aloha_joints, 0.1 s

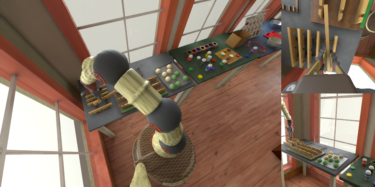R joints -32 24 30 85 0 41 107, 545 319 921, 0 1 -100, -97 -24 0, 9. Torso joints 251. Base. Camera 39 170 1726, 46 -20 -86, -39 -92 0
[-0.550, 0.414, 0.527, 1.481, 0.008, 0.710, 1.871, 0.07, 0.251, 0.000, 0.000, 0.000]

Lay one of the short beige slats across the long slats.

[-0.470, 0.350, 0.557, 1.559, -0.001, 0.675, 1.658, 0.00, 0.251, 0.000, 0.000, 0.000]
